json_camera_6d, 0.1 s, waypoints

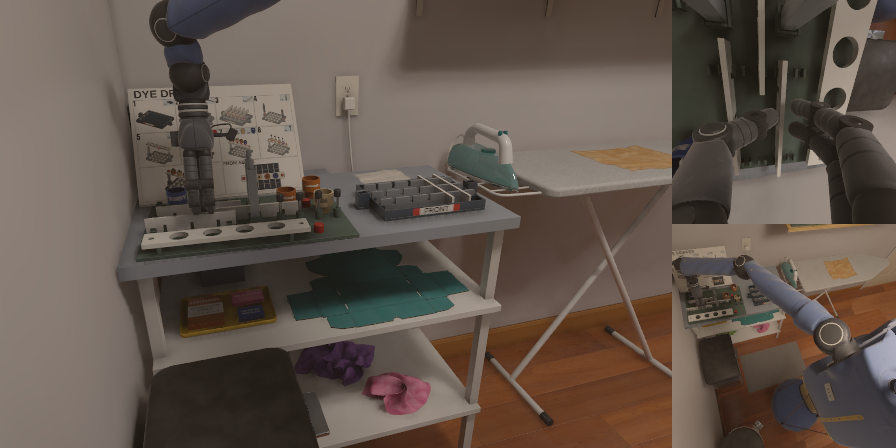R -283 -44 971, 5 98 19, 24 17 -95, 12, tips 0 -18 176, 15 16 178, -15 17 178. Base. Camera 402, 0 -92 -39
{"arm": {"position": [-0.283, -0.044, 0.971], "rotation": [0.968, -0.093, 0.231, 0.244, 0.174, -0.954], "gripper": 0.012, "thumb": [0.000, -0.018, 0.176], "index": [0.015, 0.016, 0.178], "middle": [-0.015, 0.017, 0.178]}, "base": [0.000, 0.000, 0.000]}

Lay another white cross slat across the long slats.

{"arm": {"position": [-0.283, -0.031, 0.977], "rotation": [0.967, -0.096, 0.238, 0.252, 0.174, -0.952], "gripper": 0.013, "thumb": [0.000, -0.019, 0.177], "index": [0.015, 0.017, 0.178], "middle": [-0.015, 0.017, 0.178]}, "base": [0.000, 0.000, 0.001]}
